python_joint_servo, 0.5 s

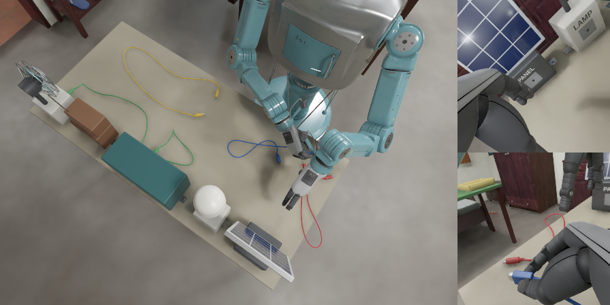R joints 43 0 -53 94 39 -53 49, 433 201 815, -35 71 -62, 90 44 0, 0, tips 15 36 124, 17 57 125, 7 44 66. L joints 53 22 -22 105 22 -99 26, 601 218 871, 0 0 -100, -100 0 0, 96, tips 15 12 123, 21 -106 124, 4 -106 125. Torso joints 203. Base. Camera 916 158 1841, -29 -18 -94, -57 82 1
right.servo_j([0.742, -0.008, -0.932, 1.649, 0.687, -0.919, 0.859])
right.gripper.move(0.000)
right.move_thumb(0.015, 0.036, 0.124)
right.move_index(0.017, 0.057, 0.125)
right.move_middle(0.007, 0.044, 0.066)
left.servo_j([0.921, 0.388, -0.380, 1.839, 0.383, -1.726, 0.452])
left.gripper.move(0.096)
left.move_thumb(0.015, 0.012, 0.123)
left.move_index(0.021, -0.106, 0.124)
left.move_middle(0.004, -0.106, 0.125)
torso.move(0.203)
base.move(0.000, 0.000, 0.000)

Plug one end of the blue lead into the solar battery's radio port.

right.servo_j([0.713, 0.048, -0.872, 1.735, 0.628, -1.012, 1.014])
right.move_thumb(0.016, 0.047, 0.121)
right.move_index(0.018, 0.046, 0.122)
right.move_middle(0.007, 0.044, 0.063)
left.servo_j([0.920, 0.388, -0.381, 1.838, 0.382, -1.725, 0.452])
